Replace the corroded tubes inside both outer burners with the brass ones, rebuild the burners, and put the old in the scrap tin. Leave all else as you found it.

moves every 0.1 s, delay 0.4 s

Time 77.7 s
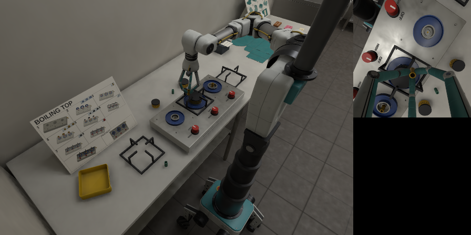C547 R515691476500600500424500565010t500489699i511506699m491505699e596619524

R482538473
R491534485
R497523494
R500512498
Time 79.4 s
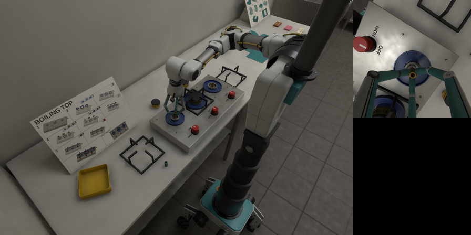C547 R499709454499600500424499565010t500489699i511506699m491506699e570632512

R500507498
R500506499
R500504499
R500502499t501506498i489494496m509495497
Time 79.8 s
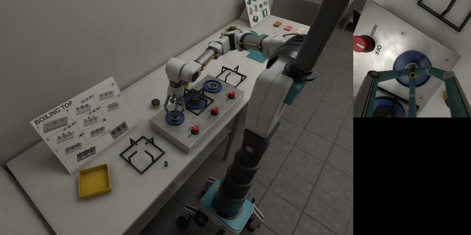C547 R499711454499600500424500565010t500489699i511506699m491506699e570633512

Rt500502499i496498499m503498499
Rt500499500i501500500m499500500
Rt500499500i501501500m499501500
Rt500498500i502501500m499501500
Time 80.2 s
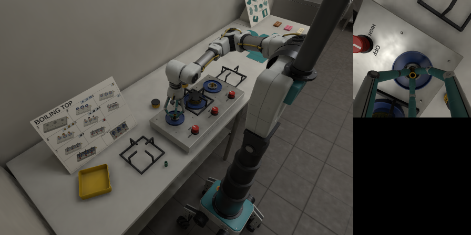C547 R499713454499600500424499565010t500489699i511506699m491506699e570634511

Rt500498500i502501500m498501500
Rt500495500i504503500m495503500
Rt500495500m494503500
Rt500495500
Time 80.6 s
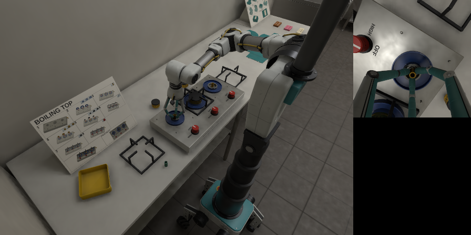C547 R499713454499600500424499565013t500488699i513507699m490506699e570634511

Rt500496501
Rt500498501i502501501m497502501
Rm497501501
hold
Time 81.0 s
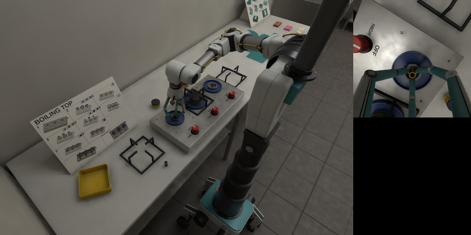C547 R499713454499600500424499565022t500483699i516509699m486509699e570634511

hold
R500488498
R499476500t500496500i503501500m496502500
R491467509t500491500i507504500m493505500
R483468521t500487500i511507500m489507500
R473480534500500499500t500485500i514508500m487508500
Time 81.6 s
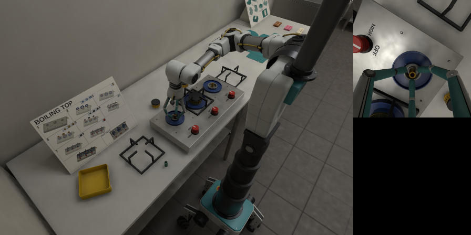C547 R499713454499600500424499565028t500480699i518510700m483510699e570634511

R465494545e495486501
R461506550
R460513552
R460518552
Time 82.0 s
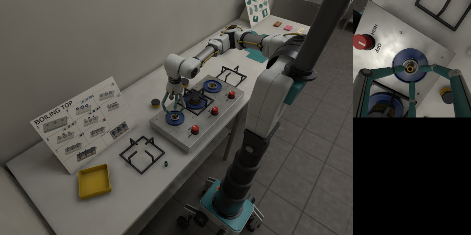C547 R497706457499600500424499565045t500471700i524514700m475515700e570630512

R461520551501500500500
R463523550
R466524545
R475526534e484508487
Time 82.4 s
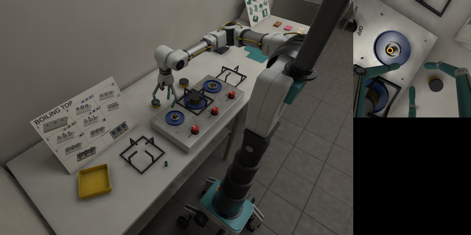C547 R485706472500600500424501565066t500461700i534520700m466520700e567627512

R484525521e489508490
R492519510
hold
R499503500
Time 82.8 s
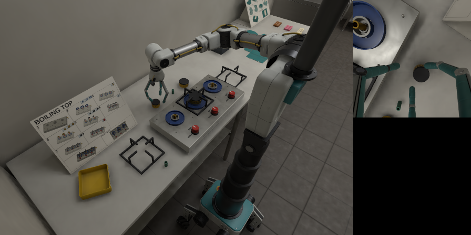C547 R473713488501600499424501565066t500461700i534520700m466520700e562629508

hold
hold
hold
hold
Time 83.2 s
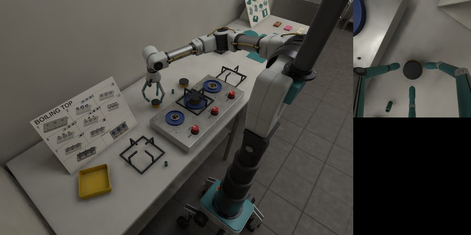C547 R469720494501600500424501565066t500461700i534520700m466520700e559631505

hold
R501499499
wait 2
R500505499
R500512499
R499518498
R499521499500501501500
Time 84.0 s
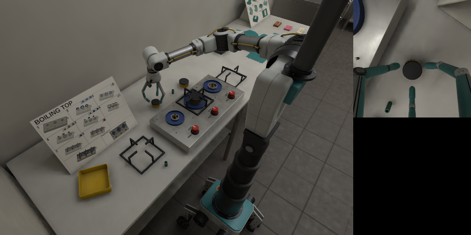C547 R469720494500600500424500565066t500461700i534520700m466520700e559631505

R500521498
R501519498
R501512499
hold
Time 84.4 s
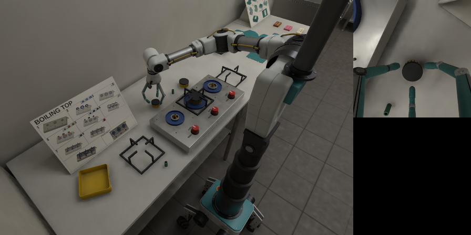C547 R469723494501600500424500565066t500461700i534520700m466520700e559633505

hold
Rt500503500i497499500m502498500
Rt500509500i492496500m507496500
Rt500512500i489494500m510494500
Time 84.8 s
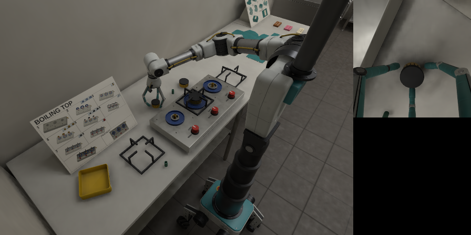C547 R469729494500600500425500566066t500461700i534520700m466520700e559636503

Rt500503499i497498499m504498499
Rt500509498i489493497m512493497
Rt500516495i480488493m519489494
Rt500521494i473484491m525486492
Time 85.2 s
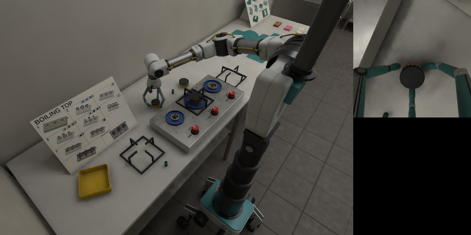C547 R469730494500600500425500566060t500464700i531518700m468518700e559636503

hold
Rt500519495
Rm523486492
hold
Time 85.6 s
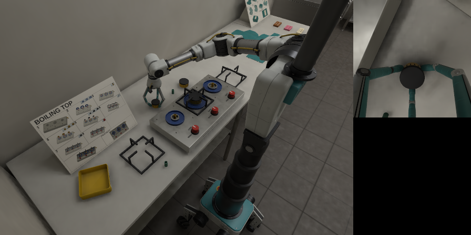C547 R469730494500600500425500566045t500471699i526515699m476514698e559636503

hold
R500486498
R501472496
R505455490e505478512
R512444483e509474516
R520442472e513474518
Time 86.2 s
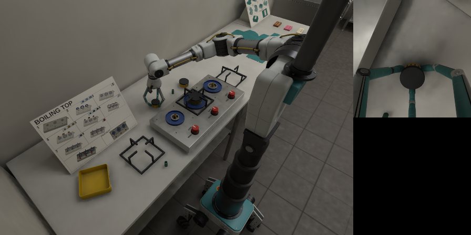C547 R469730494500600500425500566044t500472698i525515699m476514698e559636503

R527446463500500499500e516478517
R533453455e515484514
R537460450e514487512
R540467446e513491510
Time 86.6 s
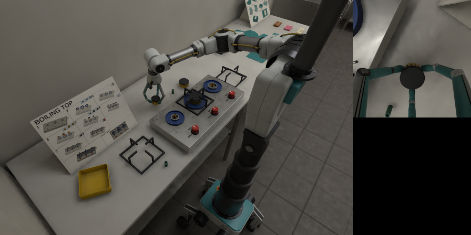C547 R470720492499600500425499566044t500472698i525515699m476514698e560631506

R541470444i476484491m524487492e511493508
R541473444e507495505
R540479445e503498502
R533497454e503507500
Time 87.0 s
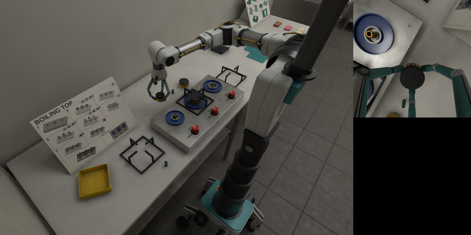C547 R479704480499600501425499566044t500472698i525515699m476513698e566625511

R525517467e503514498
R515528480
R507529490
R503520495
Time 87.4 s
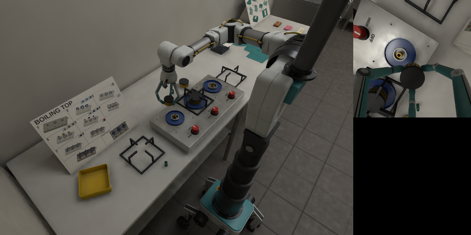C547 R492696462499600501425499566044t500472698i525515699m476514698e568623513

hold
R500503498
hold
hold
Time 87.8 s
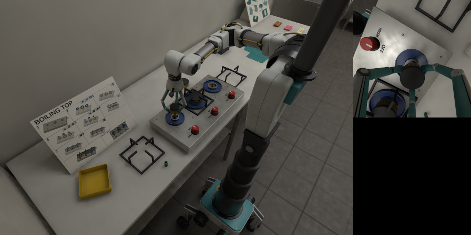C547 R498703454500600500425500566044t500472698i525515699m476514698e569628512

hold
hold
R501499499
hold
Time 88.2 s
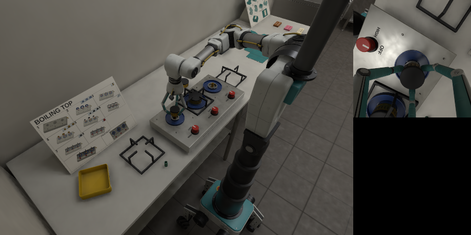C547 R498706454500600500425500566044t500472698i525515699m476514698e569630512

R501501499
R500503499
R500505499
R500505499
R500505498m525488491
R500505498
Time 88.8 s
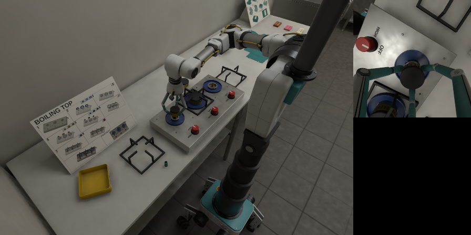C547 R499706454500600500425500566044t500472698i525515699m476514698e569630512

R500505498
R500506499
R500506499
R501506499
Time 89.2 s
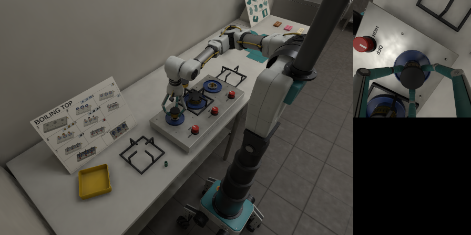C547 R498709454500600500425500566044t500472698i525515699m477514698e569631512

R501505498
R500505498
Rt500518496i475484491m524487492
R500502499t500514497i481488494m518490494
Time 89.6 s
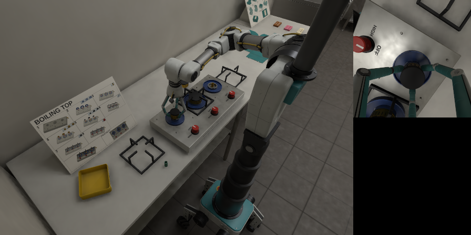C547 R498711454500600500425500566044t500472698i525515699m477514698e569633511

Rt500505499i493496498m506497498
Rt500500499i501500500m500501500
Rt500499500i501501500m499501500
Rt500498500i501500500m499501500
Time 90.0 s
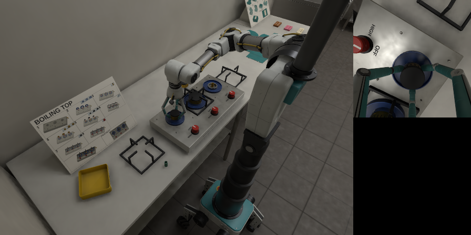C547 R498713454500600500425500566044t500472698i525515699m477514698e570634511

Rt500498500i502501500m498501500
Rt500494500i505502500m494503500
R500499498t500493501i506504501m493504501
Ri505503501m494503501
hold
Rt500499500
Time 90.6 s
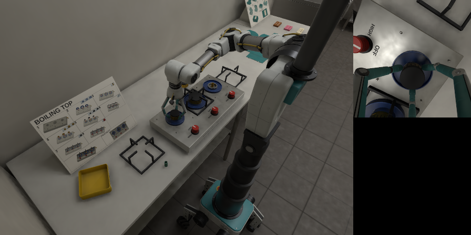C547 R498713454500600500425500566049t500469698i528516699m475515698e570634511

Rm499500500
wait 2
R500487499
R500475498
R499459497e496477505
R496452492t500497500i502501499m497502500
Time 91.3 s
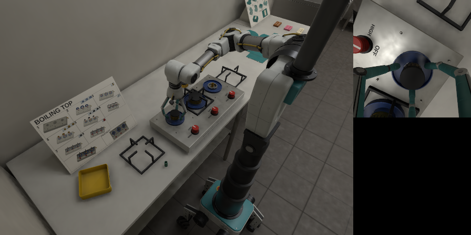C547 R498713454500600500425500566064t500461699i534520700m467519699e570634511

R486461478t500491500i507504499m492504500
R475477461t500486500i512506500m488507500
R466493450t500484500i515508500m486508500
R462502444t500484500i515509500m485509500
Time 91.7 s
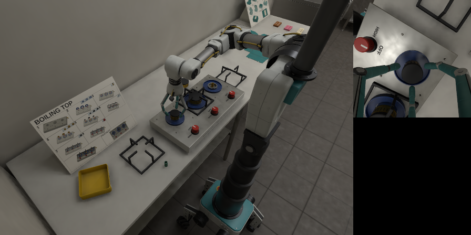C547 R498705454500600500425500566065t500461699i534520700m467519699e569631512

R461506442t500484500i515509500m485509500
R462507442t500483500i515509500m485509500e454504456
R462508442t500483500i515509500m485509500
R462507442t500484500i514508500m486508500
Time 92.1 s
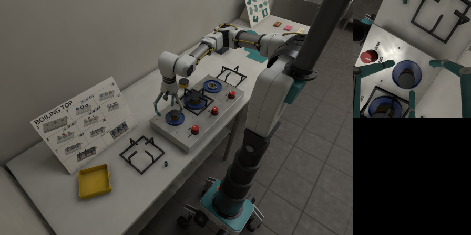C547 R491698443500600500425500566097t500444699i548527700m453527700e559627507

R462508442
R462509443
R465514447
R470520454
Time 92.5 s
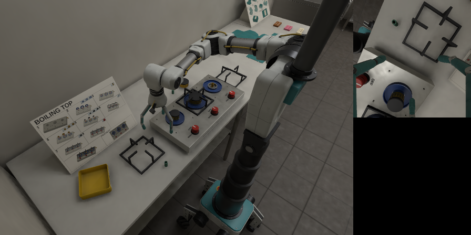C547 R478701425501600500425501566143t500422700i567539700m433539700e543628492

R480526468e486509465
R489528482
R495520492
hold
